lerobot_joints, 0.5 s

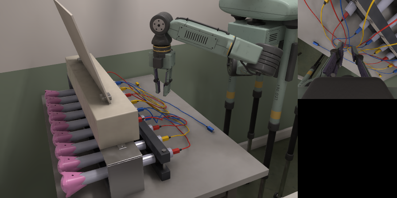R joints -55 110 68 99 -114 -106 -83, 682 6 167, 1 0 -100, 52 -86 1, 23. Torso joints 592. Base. Camera 1235 771 600, -48 -75 -45, -83 56 -4
{"j1.pos": -55.0, "j2.pos": 110.0, "j3.pos": 68.3, "j4.pos": 99.3, "j5.pos": -114.1, "j6.pos": -106.2, "j7.pos": -83.0, "grip.pos": 19, "t1.pos": 591.9, "forward.pos": 0.0, "left.pos": 0.0, "turn_left.pos": 0.0}

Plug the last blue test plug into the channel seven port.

{"j1.pos": -71.0, "j2.pos": 108.0, "j3.pos": 67.2, "j4.pos": 113.2, "j5.pos": -116.3, "j6.pos": -102.4, "j7.pos": -102.5, "grip.pos": 19, "t1.pos": 592.6, "forward.pos": 0.3, "left.pos": 0.0, "turn_left.pos": 0.0}
